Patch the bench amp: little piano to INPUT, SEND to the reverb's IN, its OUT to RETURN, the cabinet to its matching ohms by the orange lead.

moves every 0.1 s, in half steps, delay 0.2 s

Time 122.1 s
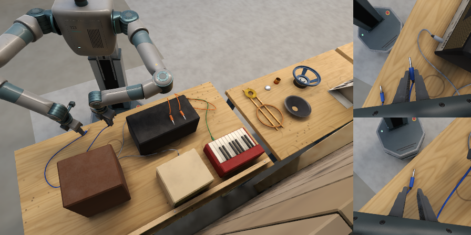C557 R372778399505599513591501459028e296670412 L415771411504600509590500457013e491694435

hold
R496498501 L498498501
R494498502
hold
hold
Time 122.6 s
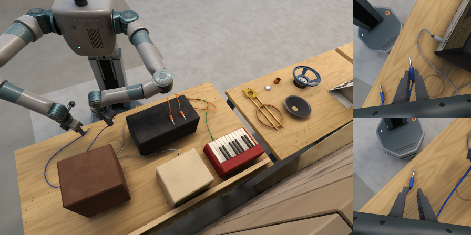C557 R372778399505599513591500459028e296670412 L414771411504600508590500457013e491694435

hold
R503512509499506498500
R506526519499512498500
R507540527499514498500 L499500503
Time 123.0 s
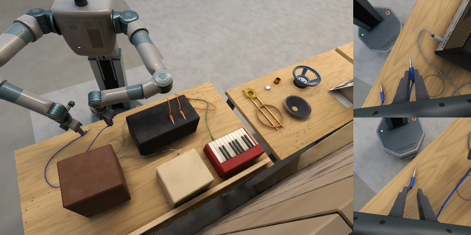C557 R372779399506599513591500458028e296670412 L414770411504600508590500457013e491694435

R507544527500514500500
R505544521
R505538515500506500500
R503528509
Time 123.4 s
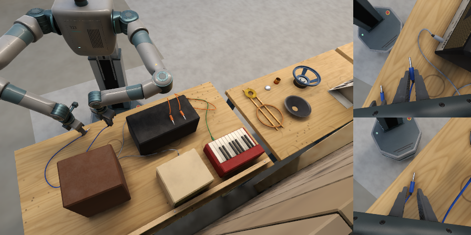C557 R372785403507599512587500451028e297675411 L414771411504600508590500457013e491694435

R502518506
hold
hold
hold
